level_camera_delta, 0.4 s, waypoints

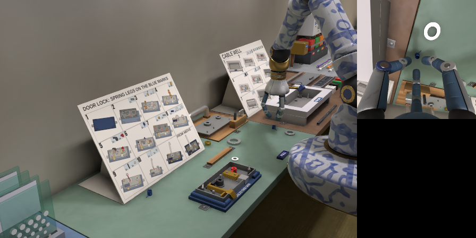R 373 544 1432, 0 100 0, -73 0 -68, 26, tips 0 -21 147, 18 10 147, -18 10 147. Base. Camera 1426, -1 36 93, 100 2 0

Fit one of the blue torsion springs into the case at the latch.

R497542498501500500501t500500500i500500500m500500500 B500500500
